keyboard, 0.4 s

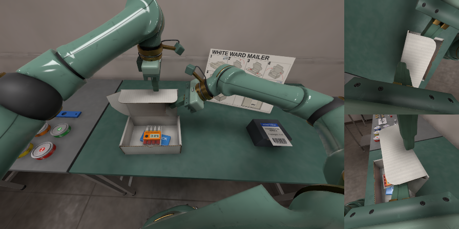R 2 311 332, -76 62 16, 12 -11 99, 0. L -62 256 369, -1 99 11, 1 11 -99, 0. Base. Head -16 48. Camera 503, 0 74 67, 100 0 0

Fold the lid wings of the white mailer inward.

R> a17 w23 k1 q1 j4
